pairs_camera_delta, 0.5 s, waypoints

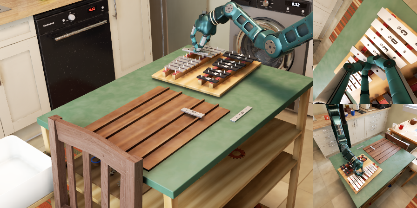R 172 -249 1912, -34 70 63, 83 53 -15, 11, tips 0 10 142, 13 8 152, -15 8 152. Base. Camera 802, -5 -87 -48

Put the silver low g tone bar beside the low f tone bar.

position x=+2 y=+4 z=+4 rotation rx=+0.7 ry=+6.9 rz=+4.1 grip=-11 thumb thumb_x=+0 thumb_y=+0 thumb_z=+0 index index_x=-24 index_y=-14 index_z=-16 middle middle_x=+24 middle_y=-14 middle_z=-17 | base forward=+0 left=+0 turn_left=+0.0
